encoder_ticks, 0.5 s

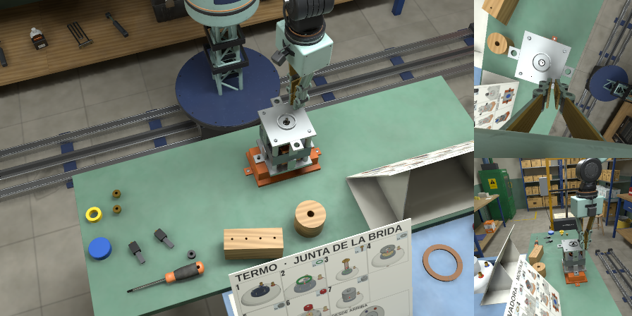R joints 0 38 109 0 33 -101, 759 -2 220, 0 0 -100, -98 -19 0, 8. Torso joints 235. Base. Camera 1534 -377 1286, -52 14 -85, 30 95 -3
2050,2479,3288,2048,2424,897,8,235,0,0,2048

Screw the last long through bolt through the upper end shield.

2050,2479,3288,2048,2424,1446,0,235,0,0,2048
